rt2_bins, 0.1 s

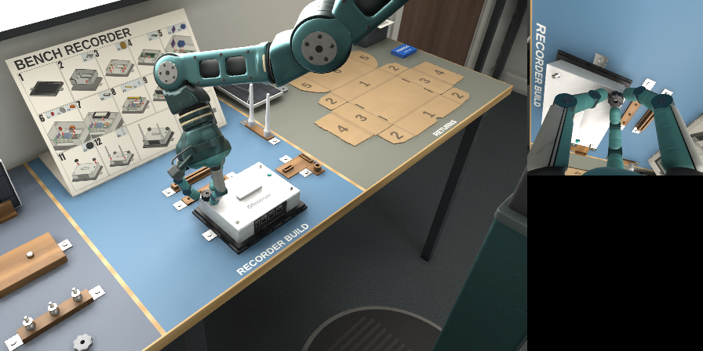R 390 272 866, 0 0 -100, 99 -10 0, 28, tips 0 -22 152, 20 12 153, -19 11 152. Base. Camera -182 643 1486, 56 -51 -65, -67 -74 1

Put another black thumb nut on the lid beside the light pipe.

0 128 128 128 128 128 168 206 128 128 128 128 128 128 128 128 128 128 128 128
